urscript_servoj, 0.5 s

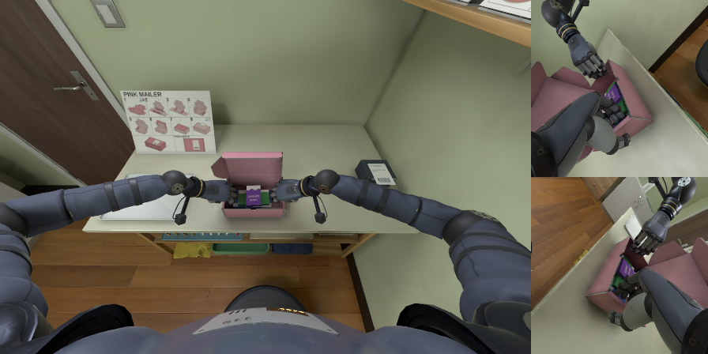R joints 48 43 -75 106 64 -43 -37, 479 -72 849, 31 1 -95, 3 100 2, 30, tips 15 24 124, 21 69 125, 4 69 125, -13 70 122, -27 71 110. L joints 62 56 -93 107 81 -30 -48, 477 158 848, 31 0 -95, -4 100 -1, 30, tips 15 -24 124, 21 -69 125, 4 -69 125, -13 -70 122, -28 -72 109. Torso joints 745. Base. Head 0 52. Camera 126 0 1449, 62 0 -79, 0 -100 0
servoj([0.8440, 0.7563, -1.3090, 1.8494, 1.1098, -0.7465, -0.6387]) # right
rq_move(176) # right
set_thumb([0.015, 0.024, 0.124]) # right
set_index([0.021, 0.069, 0.125]) # right
set_middle([0.004, 0.069, 0.125]) # right
set_ring([-0.013, 0.070, 0.122]) # right
set_little([-0.027, 0.071, 0.110]) # right
servoj([1.0785, 0.9843, -1.6155, 1.8640, 1.4083, -0.5292, -0.8451]) # left
rq_move(175) # left
set_thumb([0.015, -0.024, 0.124]) # left
set_index([0.021, -0.069, 0.125]) # left
set_middle([0.004, -0.069, 0.125]) # left
set_ring([-0.013, -0.070, 0.122]) # left
set_little([-0.028, -0.072, 0.109]) # left
set_torso([0.745])
set_base([0.000, 0.000, 0.0000])
set_head([-0.0014, 0.9070])

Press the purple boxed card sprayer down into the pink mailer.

servoj([0.7719, 0.7433, -1.1926, 1.9906, 0.8519, -0.8153, -0.1605]) # right
rq_move(165) # right
set_thumb([0.015, 0.023, 0.124]) # right
set_index([0.021, 0.072, 0.125]) # right
set_middle([0.004, 0.071, 0.125]) # right
set_ring([-0.013, 0.072, 0.122]) # right
set_little([-0.027, 0.074, 0.110]) # right
servoj([1.1760, 1.1486, -1.5704, 1.9660, 1.5427, -0.6130, -0.7559]) # left
rq_move(106) # left
set_thumb([0.015, -0.011, 0.124]) # left
set_index([0.021, -0.082, 0.125]) # left
set_middle([0.004, -0.082, 0.125]) # left
set_ring([-0.013, -0.082, 0.122]) # left
set_little([-0.027, -0.085, 0.109]) # left
set_head([-0.0028, 0.9066])
